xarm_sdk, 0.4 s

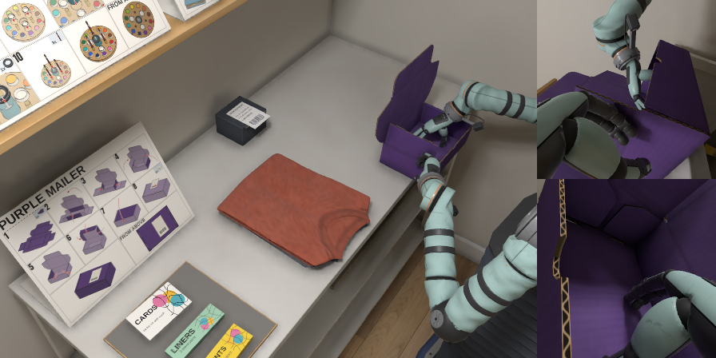R 504 -143 14, 2 0 -100, 63 77 1, 70, tips 13 -2 104, 17 80 105, 4 80 105. L 435 24 72, 59 -29 -76, -31 79 -54, 25, tips 13 -20 104, 18 -57 105, 3 -58 105. Base. Camera -23 1058 1140, 49 -48 -72, -70 -71 0
right.set_servo_cartesian([504.0, -143.0, 13.9, 179.2, 0.6, 140.7])
right.set_gripper_position(737)
right.move_thumb(12.6, -2.3, 103.9)
right.move_index(17.2, 80.3, 105.3)
right.move_middle(3.6, 80.1, 104.8)
left.set_servo_cartesian([435.1, 24.3, 71.6, -144.8, 21.9, -143.9])
left.set_gripper_position(262)
left.move_thumb(12.6, -20.4, 104.2)
left.move_index(17.7, -57.4, 104.8)
left.move_middle(3.5, -58.4, 105.2)
base.move(0.0, 0.0, 0.0)

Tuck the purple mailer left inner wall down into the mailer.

right.set_servo_cartesian([503.3, -144.1, 3.5, 180.1, 0.1, 140.8])
right.set_gripper_position(789)
right.move_thumb(14.6, -2.1, 105.0)
right.move_middle(3.3, 89.1, 105.4)
left.set_servo_cartesian([439.8, 19.9, 110.9, -151.7, 19.8, -139.2])
left.set_gripper_position(257)
left.move_thumb(13.1, -20.8, 104.1)
left.move_index(17.6, -59.7, 105.4)
left.move_middle(3.5, -57.7, 104.5)
base.move(0.2, 0.0, 0.0)
